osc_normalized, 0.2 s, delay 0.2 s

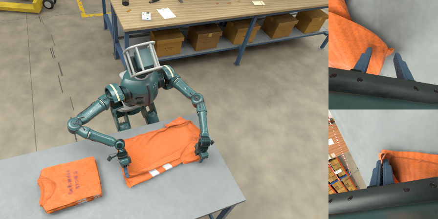R 498 -357 851, 69 -15 -71, -69 14 -71, 3. L 621 140 828, -1 0 -100, 98 -20 -1, 50. Base. Camera 1178 -677 2407, -50 41 -76, 54 84 9

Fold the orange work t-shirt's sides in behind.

[0.000, 0.000, 0.000, 0.000, 0.000, 0.000, 0.98, 0.001, -0.001, -0.033, 0.000, 0.000, 0.000, 0.10, 0.000, 0.000, 0.000]
